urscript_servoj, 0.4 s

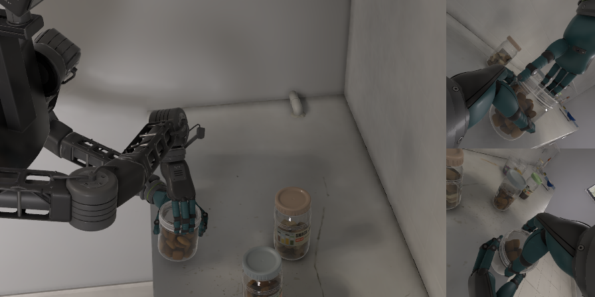R joints 81 -15 -100 78 67 -113 142, 403 128 148, -10 -5 -99, 62 -79 -2, 95, tips 19 -8 124, 21 102 125, 3 101 125, -13 98 122. L joints -36 12 -4 119 106 -19 -17, 396 129 100, 42 -90 -12, -91 -42 -4, 92, tips 15 13 122, 20 -95 126, 3 -93 126, -13 -90 122. Torso joints 483. Base. Camera 981 -1034 1349, -29 73 -61, 94 35 -3
servoj([1.4217, -0.2549, -1.7446, 1.3688, 1.1771, -1.9779, 2.4753]) # right
rq_move(3) # right
set_thumb([0.019, -0.008, 0.124]) # right
set_index([0.021, 0.102, 0.125]) # right
set_middle([0.003, 0.101, 0.125]) # right
set_ring([-0.013, 0.098, 0.122]) # right
servoj([-0.6251, 0.2041, -0.0651, 2.0828, 1.8481, -0.3331, -0.2917]) # left
rq_move(10) # left
set_thumb([0.015, 0.013, 0.122]) # left
set_index([0.020, -0.095, 0.126]) # left
set_middle([0.003, -0.093, 0.126]) # left
set_ring([-0.013, -0.090, 0.122]) # left
set_torso([0.483])
set_base([0.000, 0.000, 0.0000])

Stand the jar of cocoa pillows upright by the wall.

servoj([1.4208, -0.2547, -1.7440, 1.3686, 1.1761, -1.9785, 2.4754]) # right
rq_move(42) # right
set_thumb([0.025, 0.033, 0.126]) # right
set_index([0.018, 0.082, 0.128]) # right
set_middle([0.003, 0.079, 0.124]) # right
set_ring([-0.012, 0.094, 0.122]) # right
servoj([-0.6348, 0.1841, -0.0683, 2.0904, 1.8408, -0.3099, -0.3032]) # left
rq_move(50) # left
set_thumb([0.016, -0.013, 0.125]) # left
set_index([0.020, -0.069, 0.125]) # left
set_middle([0.005, -0.080, 0.125]) # left
set_ring([-0.012, -0.085, 0.122]) # left
set_base([0.000, 0.000, 0.0001])
